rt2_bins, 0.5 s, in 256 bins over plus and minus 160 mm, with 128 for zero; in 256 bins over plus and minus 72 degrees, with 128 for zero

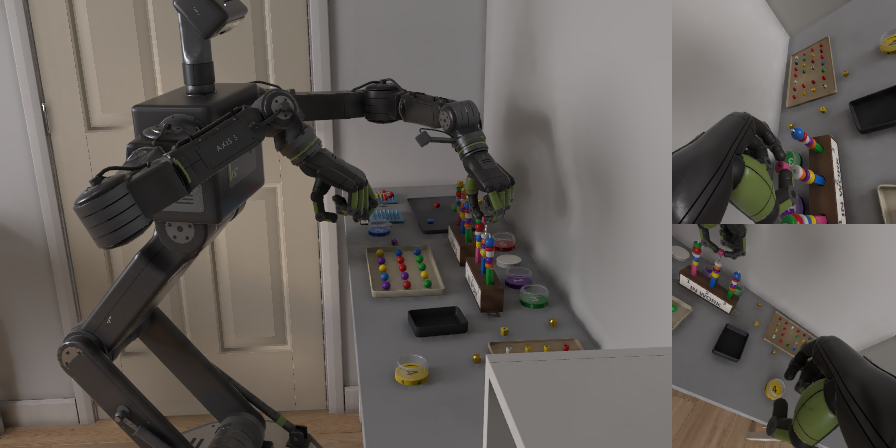R 390 -286 238, 0 1 -100, 99 16 0, 13, tips 17 27 106, 18 67 107, 7 44 74, -10 40 66, -21 39 60. L 608 -12 155, 3 -2 -100, -65 76 -4, 2, tips 17 -34 106, 18 -59 107, 6 -43 71, -10 -41 63, -22 -40 57. Base. Camera 673 -1431 660, -24 91 -34, 97 24 -4

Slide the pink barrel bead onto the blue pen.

0 128 128 128 128 128 128 220 128 128 128 128 128 128 128 128 128 128 128 128 128 128 128 131 128 121 128 128 128 252 128 128 128 128 128 128 128 128 128 128 128 128 128 128 128 128 128 128
